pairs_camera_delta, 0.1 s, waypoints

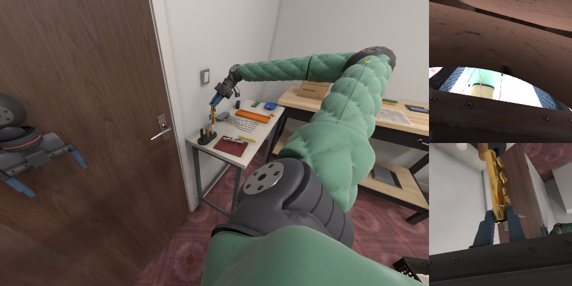R -9 -218 809, -63 76 18, 46 55 -69, 21. L -457 101 419, 0 80 60, 56 -50 67, 110. Camera 555, 0 -80 -60

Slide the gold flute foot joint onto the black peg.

R: position x=-3 y=-2 z=+1 rotation rx=-1.3 ry=+0.9 rz=+0.9 grip=-8 | L: position x=+0 y=+0 z=+0 rotation rx=+0.1 ry=+0.0 rz=+0.0
